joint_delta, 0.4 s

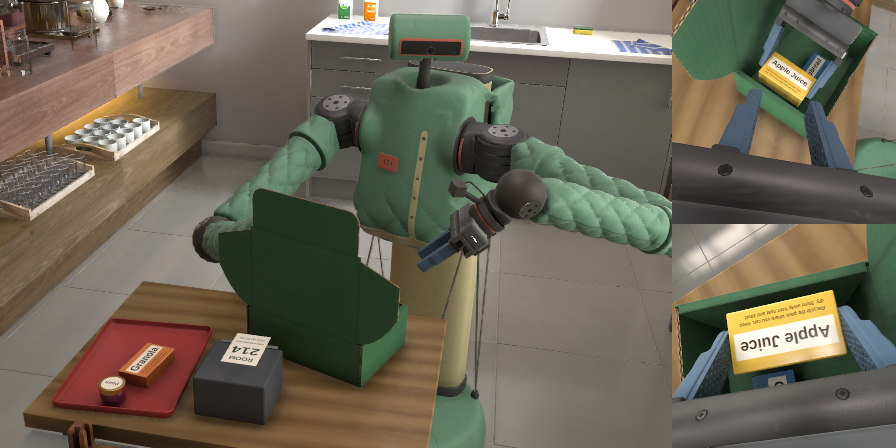R joints 67 9 -55 89 -102 81 -21, 802 234 99, 1 65 -76, 100 -1 0, 91. L joints 82 69 -63 106 -65 67 -30, 768 344 240, 31 -68 -66, -91 -41 -1, 40. Torso joints 586. Base. Camera 1974 843 884, -79 -45 -41, -51 86 3

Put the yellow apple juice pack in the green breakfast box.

R464507484501477474483499 B500500500
